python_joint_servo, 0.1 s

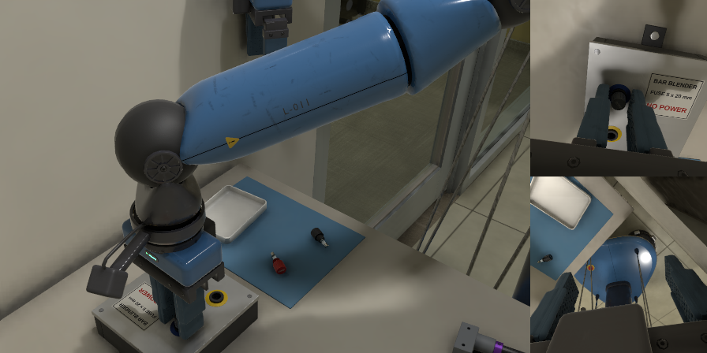R joints -17 7 106 0 -113 17, 450 -100 994, 0 0 -100, 0 -100 0, 94. L joints 0 36 36 0 -73 -144, 616 212 859, 0 0 -100, 58 -81 0, 22. Torso joints 818. Camera 630 657 1369, -19 -78 -59, -97 23 1
right.servo_j([-0.303, 0.121, 1.851, 0.000, -1.971, 0.303])
right.gripper.move(0.094)
left.servo_j([-0.005, 0.636, 0.628, 0.003, -1.268, -2.514])
left.gripper.move(0.022)
torso.move(0.818)

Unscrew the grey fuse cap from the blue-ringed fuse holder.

left.servo_j([-0.006, 0.634, 0.633, 0.003, -1.272, -2.549])
